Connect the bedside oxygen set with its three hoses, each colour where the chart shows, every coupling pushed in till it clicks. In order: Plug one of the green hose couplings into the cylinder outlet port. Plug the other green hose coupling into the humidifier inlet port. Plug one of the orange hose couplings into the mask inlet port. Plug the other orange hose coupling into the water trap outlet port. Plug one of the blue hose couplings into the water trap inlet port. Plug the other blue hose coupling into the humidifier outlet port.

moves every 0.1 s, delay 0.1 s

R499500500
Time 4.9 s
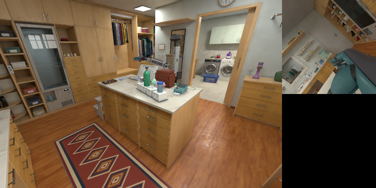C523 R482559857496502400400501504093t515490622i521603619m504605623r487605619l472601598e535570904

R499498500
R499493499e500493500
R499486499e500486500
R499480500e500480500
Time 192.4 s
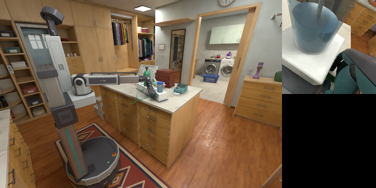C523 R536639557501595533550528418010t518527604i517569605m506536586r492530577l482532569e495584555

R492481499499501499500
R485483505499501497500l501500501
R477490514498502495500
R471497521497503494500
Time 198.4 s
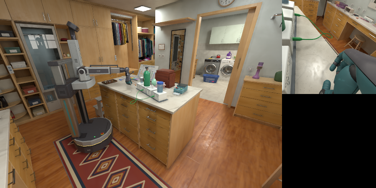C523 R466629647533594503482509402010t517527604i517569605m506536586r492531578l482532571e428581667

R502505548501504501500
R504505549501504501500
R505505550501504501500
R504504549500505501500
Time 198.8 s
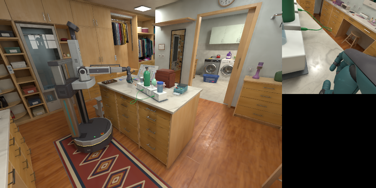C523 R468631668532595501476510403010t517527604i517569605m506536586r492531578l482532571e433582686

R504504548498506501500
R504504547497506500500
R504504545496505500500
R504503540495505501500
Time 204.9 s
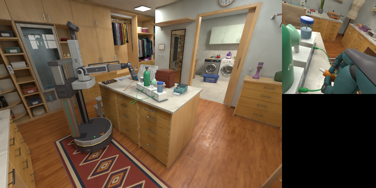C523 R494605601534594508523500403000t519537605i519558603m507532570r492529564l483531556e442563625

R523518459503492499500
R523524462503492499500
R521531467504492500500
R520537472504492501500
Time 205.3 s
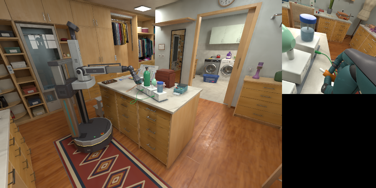C523 R502614584533593517535504406000t519537605i519558603m507532569r492529564l483531556e449570606

R518542478504492502500t503524477i505480485
R516544483505493502500
R513541487504494502500
R510535491503495502500
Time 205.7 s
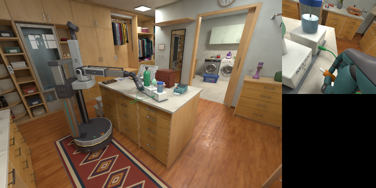C523 R508631576527593526545511411000t519537605i519558603m507532570r492529564l483531556e456584594

R507525495503496501500
R504515498
R502508500t503523478i505481487
Rt502520482i503485491m500500499r500500498l501500499
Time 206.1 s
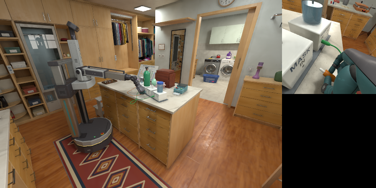C523 R510638575526592529548514413000t519537605i519558603m507532570r492529564l483531556e458589590

Rt501516485i502489494m500499498r500499497
Rt501512489i502492497m500499499r500499498
Ri501491496r500500499
Ri500489495m500501501l500500501
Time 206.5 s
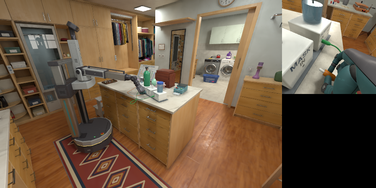C523 R510638575526592529548514413000t519538604i520561605m507531568r492528562l483531555e458589590

hold
hold
hold
R502502501497497499500
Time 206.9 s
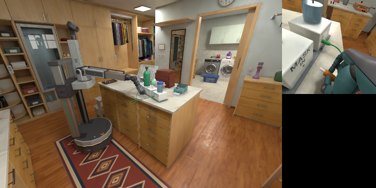C523 R510638575526592529548514413000t519537604i518560605m507532569r492528563l483531555e458589590

R505503503494495498500i502489494r499501500l501500502
R510506507493494498500
R513508510494493497500
R511507509495494497500
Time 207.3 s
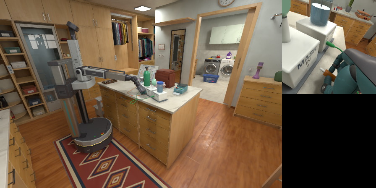C523 R514640577526594523556504417000t519537604i518560605m507532569r492529564l483531556e459592594

R507505506496496498500
R504503503
R502502501499499499500
hold
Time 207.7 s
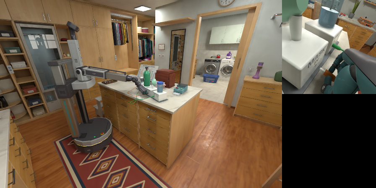C523 R516641579527594520559500420000t519537604i518560605m507532569r492529564l483531556e460594596

R500501500500500500500
hold
R503501501
R505502503t500511491r500500499
R505502503
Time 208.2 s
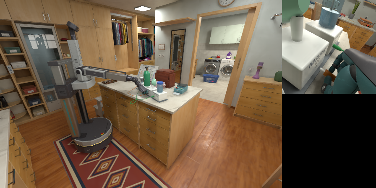C523 R517641579527594520559500420000t519537604i518560605m507532569r492529564l483531556e461594596

R505501503
R504501502
R504501502
hold
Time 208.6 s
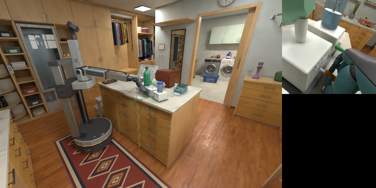C523 R519641580527594520559500420000t518537604i518560605m507532569r492529564l483531556e463594597

R502500501
R502499501
R503499501
R502500501
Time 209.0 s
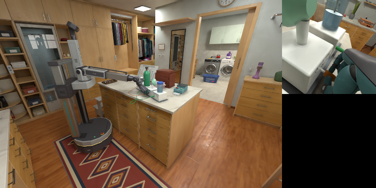C523 R520640580527594520559500419000t518537604i518560605m507532569r492529564l483531556e464594597

R501500501t502513490i503488493
Rt502515488i503485491m500500501
Rt502518486i503483488
Rt502520484i501481487
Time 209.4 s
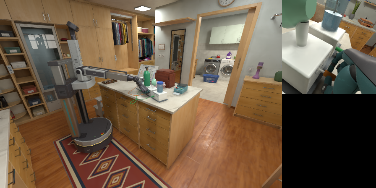C523 R520640580527594520559500419000t518537603i520560604m507532570r492529564l483531556e464593597

Rt503522481i503479485
Rt504524478i504478484
R501502501i505479485
R503502503
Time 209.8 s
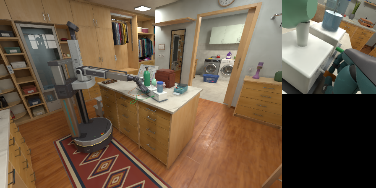C523 R520640580527594520559500419000t517537604i519559603m507532570r492529564l483531556e464593597

R504501505
R505501505
R505502506
R504502505500499500500
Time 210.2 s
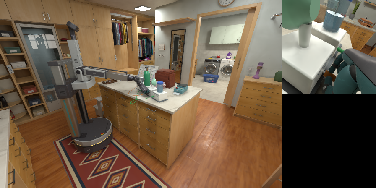C523 R521640581527594520559500419000t517537604i519559603m507532570r492529564l483531556e465593598

R504503505
R504503505
hold
hold
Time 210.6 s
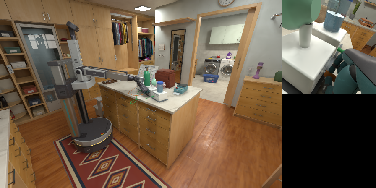C523 R522640581527594520559500419000t517537604i519559603m507532570r492529564l483531556e465593598

R504502506
R505502506t505524477
R505503507
R506503507
R507503508
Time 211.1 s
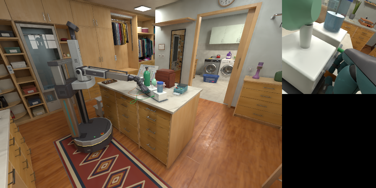C523 R522640582528594520559500419000t517537604i519559603m507532570r492529564l483531556e466593598

R507503508t505523481i506477481
R505503506
hold
hold
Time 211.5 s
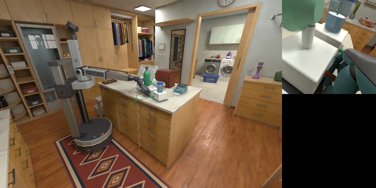C523 R523640582527594520559500419000t517537604i519559603m507532570r492529564l483531556e466593599

R503502503t502514492i503487492
R501502500t501500500i500501500r500500499l499500500
R501502500t500499500r500500499l501500500
Rr500500501l501500500
Rt500499499i500501500r500500501l501500500
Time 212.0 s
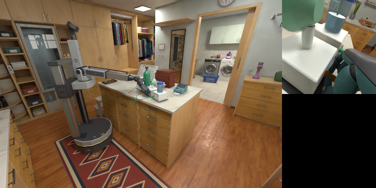C523 R523639582527594520560500420000t517536605i519561604m507532570r492529564l483531556e466593598

Rr499500500
R500503499t500495500i499504501m500500501r500500501l500500501
R499504498t500491501i499507501m500500503r500500503l499501505
R498504497t500490501i499507501m499502510r500501509l500500506
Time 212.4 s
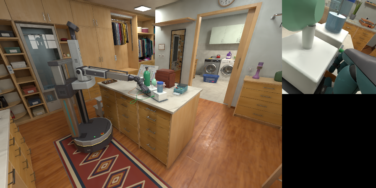C523 R523640582527594520560500420002t517531605i518565604m507532571r492529566l483531557e466594598

R498504497t500496500i499503501l500500507
Rt500501499m499503509r499501506l500501509
Ri500498500r499502506l500501508
Rm500501503r499501503
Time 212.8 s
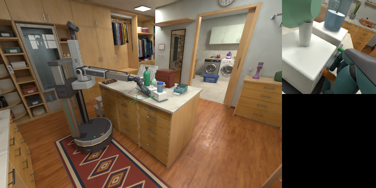C523 R522641581527594520560500420009t517528604i517568605m506535582r492530575l482532567e465594597

Rm500501503r500501503l500501503
Ri500498500m500501505l500501502
Rt501504500i501495499m500501504
Rl500500501
Rt501504500i501495499
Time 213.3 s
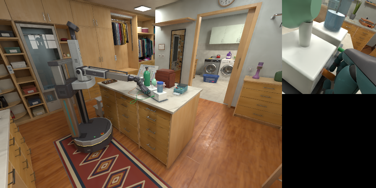C523 R522641581527594520560500420005t517530604i518564605m506536586r492531579l482533570e465594597

Rt500503500i501495499
Rt500501500
Rt500497500i500498500
Rt501508495i502491495m500500498r500499497l501500499
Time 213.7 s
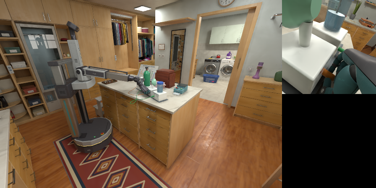C523 R522641581527594520560500420001t518532604i519560604m506536587r492531579l482532570e465594597

Rt502519489i504482487m500498496r500499496l501499496
Rt503526483i505477480m500498496r500499496l502499496
Rt503524484m500498496r500499496l502499496
Rt503526483i506477480m500498496r500499496l502500496
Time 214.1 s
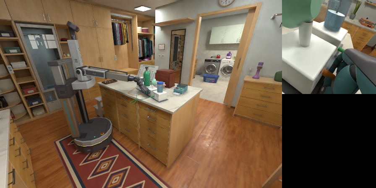C523 R522641581527594520560500420000t518535603i519558603m506534583r492530575l483531566e465594597

Rm500498496r500499496l501499496
Rm500499496r500499496l501499496
Rm500499496r500499496l500499496
Rm500499496r500499496
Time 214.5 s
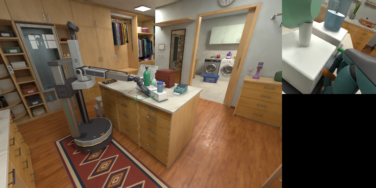C523 R522641581527594520560500420000t518536604i519558604m506533578r492529571l484530561e465594597

Rt503525481i506476479m500499496r500499496l500500498
R502502501m500499496r500499496l500501498
R503502502
R504502503m500500497r500500497l500501499
R505502504
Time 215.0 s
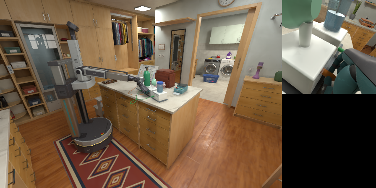C523 R522641581527594520560500420000t518536604i519558604m507531573r492528566l483531557e465594598

R506503504
R506503505m500501498r500501498
R506503505
hold
hold
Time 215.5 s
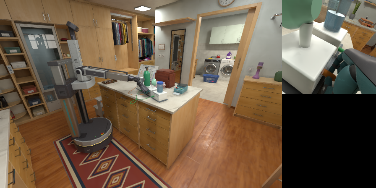C523 R522641581528594520559500419000t517536604i519558604m507532570r492529565l483531557e466594598

R508503506
R510503507
R510503508
R511503508
R512504509500499501500
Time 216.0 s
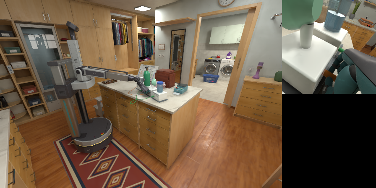C523 R523640582528594520559500419000t516536604i519558604m507532570r492529565l483531557e467594598

R511504508
R510504508
hold
hold
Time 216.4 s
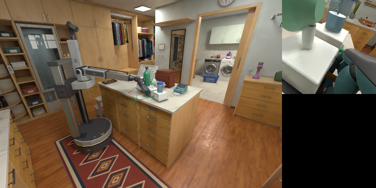C523 R524640582528594521559500419000t515536604i519558603m507532570r492529565l483531557e468594599

hold
R507506506
R507507506
R508507507
R509507508
R510507509
R511507509
